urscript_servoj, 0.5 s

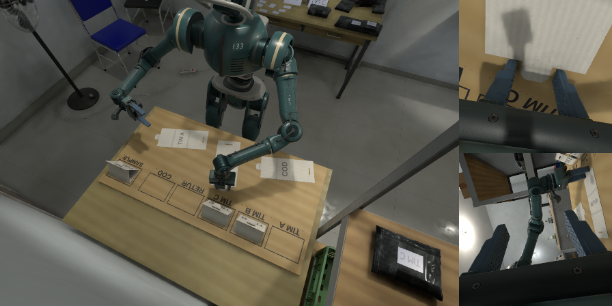R joints 3 50 -6 92 141 -69 0, 437 -253 217, 27 96 0, 0 0 -100, 70. L joints 58 30 -76 77 62 -80 -116, 516 175 24, 3 1 -100, -32 95 0, 46. Torso joints 454. Base. Camera 896 394 1050, -47 -23 -85, -43 90 0
servoj([0.0538, 0.8789, -0.1069, 1.6083, 2.4555, -1.1985, -0.0053]) # right
rq_move(92) # right
servoj([1.0132, 0.5309, -1.3206, 1.3413, 1.0888, -1.4023, -2.0273]) # left
rq_move(148) # left
set_torso([0.454])
set_base([0.000, 0.000, 0.0000])

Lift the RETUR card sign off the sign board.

servoj([0.0558, 0.8787, -0.1081, 1.6079, 2.4550, -1.1980, -0.0038]) # right
servoj([1.0114, 0.5308, -1.3213, 1.3435, 1.0947, -1.4081, -2.0258]) # left
rq_move(178) # left
